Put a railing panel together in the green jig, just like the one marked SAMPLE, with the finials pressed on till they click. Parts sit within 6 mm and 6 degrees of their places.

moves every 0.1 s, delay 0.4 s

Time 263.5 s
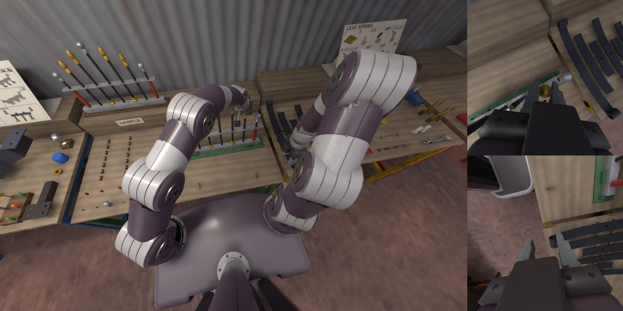C560 R566655334500600500482500598046e555536303 L520645396522584550590501457024e481563312

L500504498
L500504499
L499504499
L499504499
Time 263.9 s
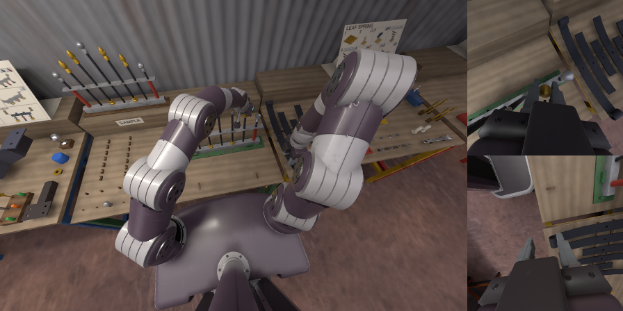C560 R566655334500600500482500598046e555536303 L520647396522584550590501457024e481565313

L499506498
L499508498
L498510498
L498512498
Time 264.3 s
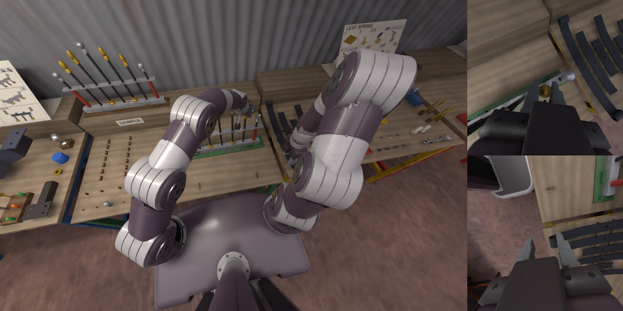C560 R566655334500600500482500598046e555536303 L521649396522584550590501457024e481566313

L498514498
L498516498
L498519497
L499500501500500500500
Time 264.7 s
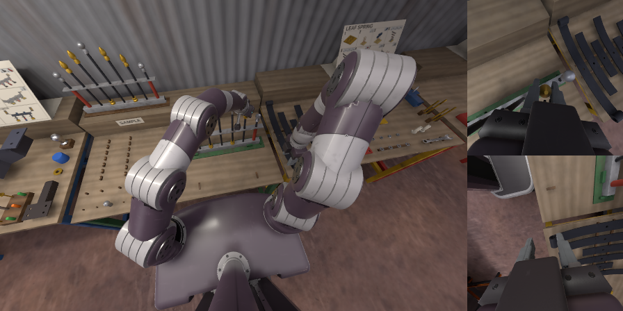C560 R566655335500600500482500598046e556536304 L521650397523583551590502457024e481566314

hold
hold
hold
hold
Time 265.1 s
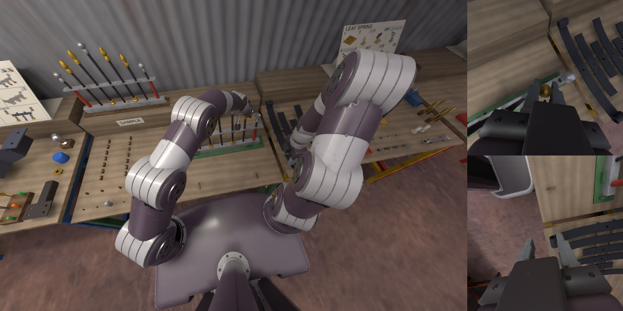C560 R566655335500600500482500598046e556537305 L521650398523582552590502457024e482567315

R499499498
L499499498500500500517
hold
L499499499
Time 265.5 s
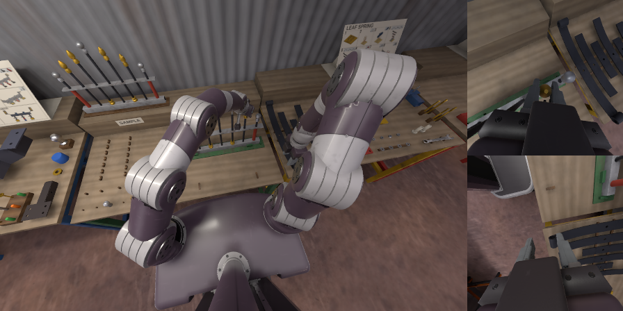C560 R566655334500600500482500598046e555536303 L521650397523582552590501457024e481566313

hold
hold
hold
hold
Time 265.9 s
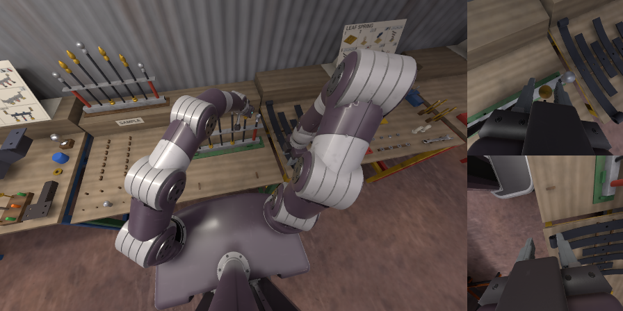C560 R566655334500600500482500598046e556536303 L521650397523582552590501457041e481566313

hold
hold
hold
L497488493
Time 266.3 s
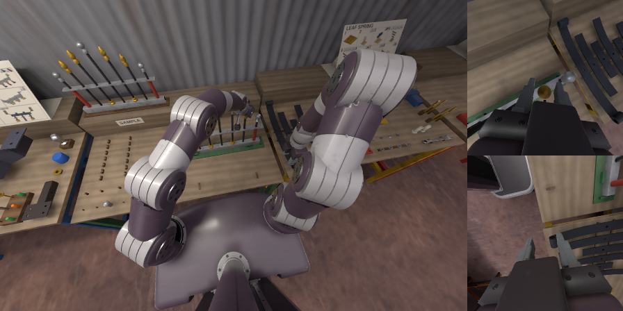C560 R566655334500600500482500598046e556536303 L521650397523582552590501457041e481566313

L493475487
L488465481
L482463476500499500500
L474476473499498500500
L467494473499496499500
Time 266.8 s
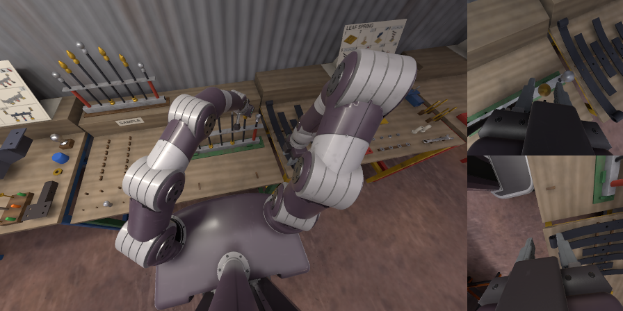C560 R566655334500600500482500598046e555536303 L520647395523582552590501457041e481565312

L460511472500495499500
L454520470500493499503
L451525469500492499500
Re500500499 L448526468500492500500e483492495
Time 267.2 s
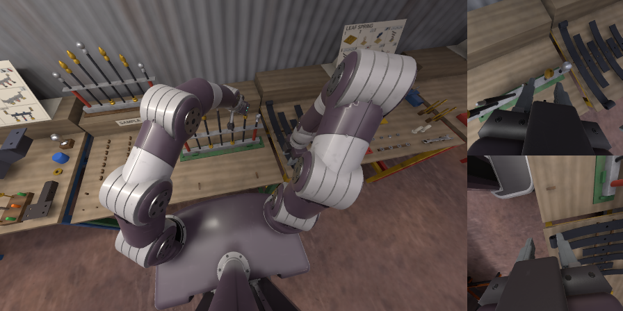C560 R566655334500600500482500598046e556536304 L512636386523582553591501459041e475551303

L447526467500491500500e483496497
L446526467500490500500e483500498
L446526468501489500500e483504500
L446526467501488500500
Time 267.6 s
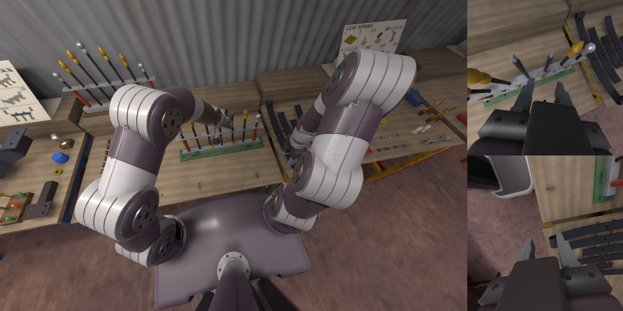C560 R566655334500600500482500598046e556536304 L493644374519581555595499468044e468547297

L446527467501486501500
L446527467501485501500
L446526467501484501500
L447526466501484501500
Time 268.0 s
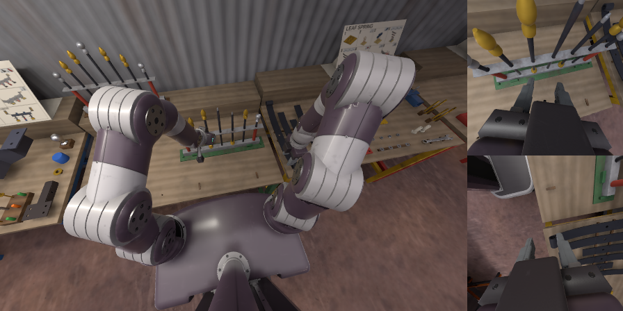C560 R566655334500600500482500598046e556537303 L475654362513580558598499480044e461546297

L447526466501482501500
L446526466500481501503
L446526466500480501500
L446526465501479501500
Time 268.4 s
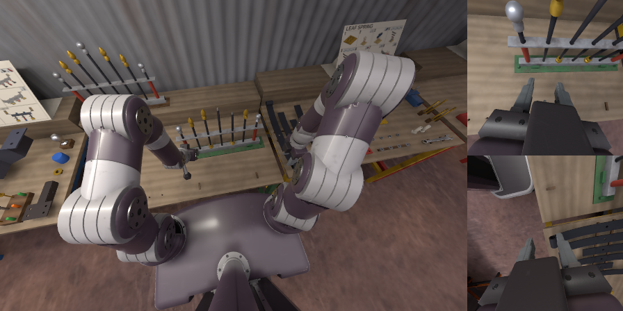C560 R567655334500600500482500598046e556537303 L450667347499579561600499503044e452552299

L446526465501478501500
L445526464501477501500
L446526464500477502500
L446526463500476502500
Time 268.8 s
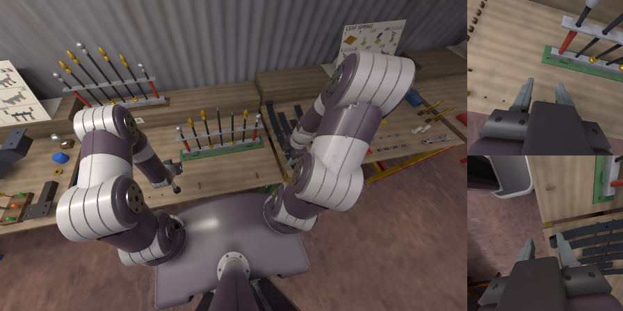C560 R567655334500600500482500598046e556537303 L428678333483579559596499529047e439561302

L446526463500476502500
L448525463500477502500
L450524465500479501500
L454522468500481501500
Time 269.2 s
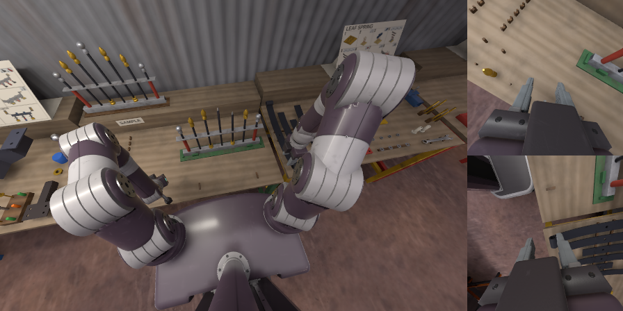C560 R567655334500600500482500598046e556537303 L406689319465578551582499558047e421574300

L463517473500485501500
L473512480500489501500
L486506489
hold
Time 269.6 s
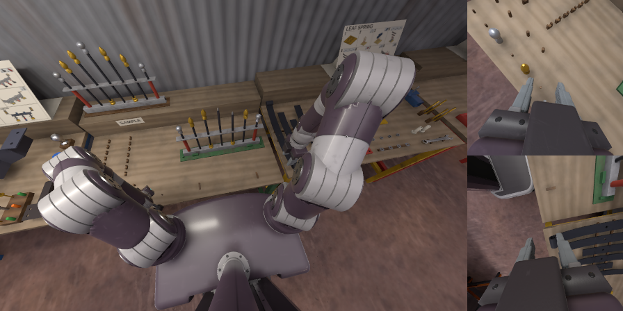C560 R567655334500600500482500598046e556537303 L384700305450577538560499580047e406586291

L500499498
L500499499
L499501500
L495508504
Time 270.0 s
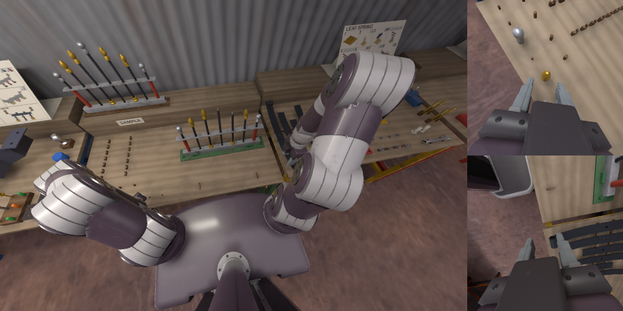C560 R567655334501600500482500598046e556537304 L375704298445577532550499587047e399592285

L490515508
L485521511
L483524511
L485520508
